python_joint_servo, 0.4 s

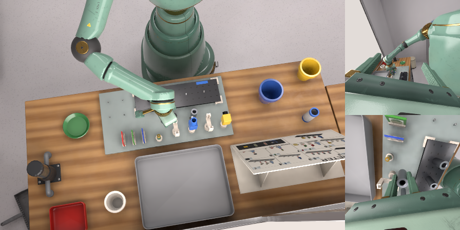R joints 52 53 -65 88 95 -95 -29, 465 -354 113, 1 0 -100, -100 2 -1, 25. L joints 51 41 -25 109 -69 86 -97, 381 103 523, -26 -96 -7, -87 26 -42, 110. Torso joints 413. Base. Camera 794 -536 1367, -25 17 -96, 54 84 1
right.servo_j([0.913, 0.929, -1.131, 1.531, 1.658, -1.661, -0.500])
right.gripper.move(0.025)
left.servo_j([0.896, 0.721, -0.440, 1.908, -1.206, 1.495, -1.699])
left.gripper.move(0.110)
torso.move(0.413)
base.move(0.000, 0.000, 0.000)

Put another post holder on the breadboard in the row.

right.servo_j([0.949, 0.933, -1.136, 1.702, 1.727, -1.797, -0.931])
right.gripper.move(0.000)
left.servo_j([0.897, 0.721, -0.440, 1.909, -1.206, 1.494, -1.698])
